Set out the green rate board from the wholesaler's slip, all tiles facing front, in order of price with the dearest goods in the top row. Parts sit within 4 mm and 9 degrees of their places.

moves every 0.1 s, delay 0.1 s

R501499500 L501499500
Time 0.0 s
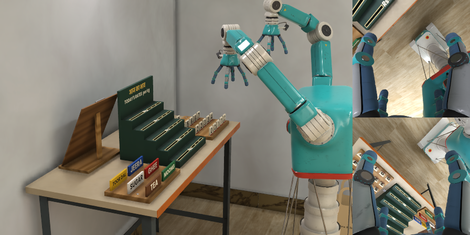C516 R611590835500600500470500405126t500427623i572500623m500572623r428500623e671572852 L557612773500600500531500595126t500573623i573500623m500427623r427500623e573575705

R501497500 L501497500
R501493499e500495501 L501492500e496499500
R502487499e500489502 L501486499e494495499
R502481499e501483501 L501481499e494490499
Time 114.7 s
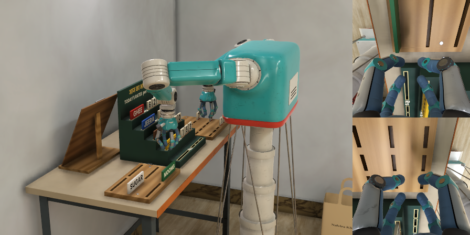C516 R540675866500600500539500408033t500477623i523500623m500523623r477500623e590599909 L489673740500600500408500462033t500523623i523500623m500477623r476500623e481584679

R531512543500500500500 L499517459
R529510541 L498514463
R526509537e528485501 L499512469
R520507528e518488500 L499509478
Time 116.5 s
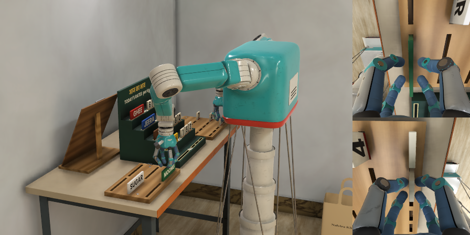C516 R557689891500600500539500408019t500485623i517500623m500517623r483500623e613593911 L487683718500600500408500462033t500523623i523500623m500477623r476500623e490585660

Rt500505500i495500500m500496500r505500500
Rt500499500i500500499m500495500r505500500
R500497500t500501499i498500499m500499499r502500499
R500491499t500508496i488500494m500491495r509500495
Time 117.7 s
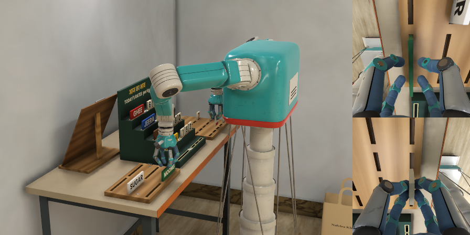C516 R549681870500600500539500408009t500490622i512500623m500512622r490500622e603597911 L487682718500600500408500462033t500523623i523500623m500477623r476500623e490585660

R481498450499499500500e457524487
R481497450e456522483
R481497450
R481497450
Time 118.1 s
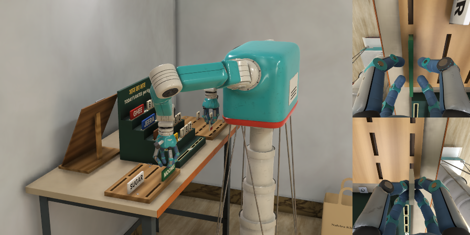C516 R540680848500600500540500408009t500490622i512500623m500512622r490500622e584607906 L487682718500600500408500462033t500523623i523500623m500477623r476500623e490585660

R480498451
R480498451
R480498451e459513463
R480498451e461510460
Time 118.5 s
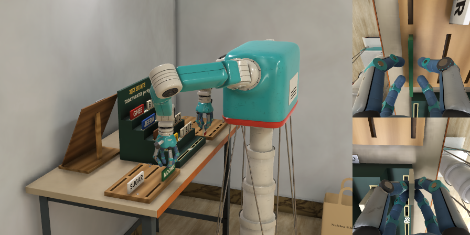C516 R531680827500600500540500408009t500490622i512500623m500512622r490500622e565616893 L487683718500600500408500462033t500523623i523500623m500477623r476500623e490585660

R480498452e465509458
R480500456e471508460
R481502462
R485503472
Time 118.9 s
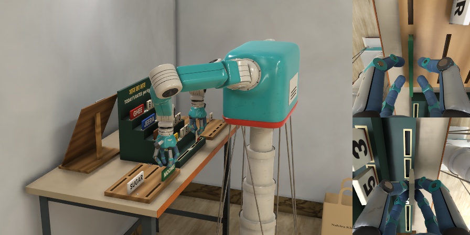C516 R522680808500600500540500408009t500490622i512500623m500512622r490500622e550619876 L487683718500600500408500462033t500523623i523500623m500477623r476500623e490585660

R490503483
R495502492
R499500498500500501500
Ri477499485m501479487r521499487
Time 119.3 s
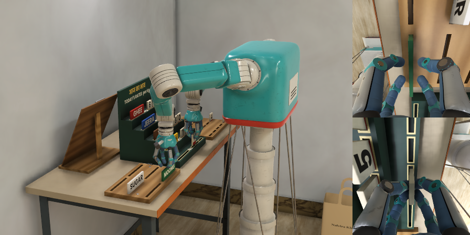C516 R518682801500600500540500408009t500490622i512500623m500512622r490500622e545621868 L487683718500600500408500462033t500523623i523500623m500477623r476500623e490585660

hold
hold
R501500501
R501501502
R501502501
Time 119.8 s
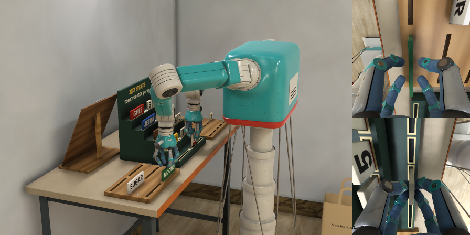C516 R518682801499600500540500408009t500490622i512500623m500512622r490500622e545621868 L487683718500600500408500462033t500523623i523500623m500477623r476500623e490585660

R500502500
R500503499i477499485m501479487r521499486
R501504500i477499485m501479487r521499486
R501505500i477499485m501479487r521499486
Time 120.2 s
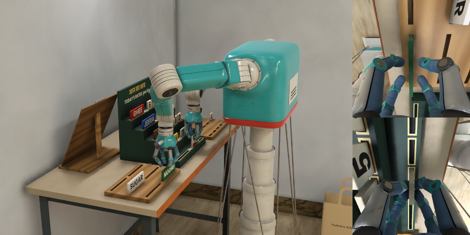C516 R518684802500600500540500408009t500490622i512500623m500512622r490500622e546622868 L487683718500600500408500462033t500523623i523500623m500477623r476500623e490585660

R501505500i477499485m501479487r521499486
R501504499i477499485m501479487r521499486
R501504500i477499485m502479487r521499486
R501503500i477499485m502479487r521499486
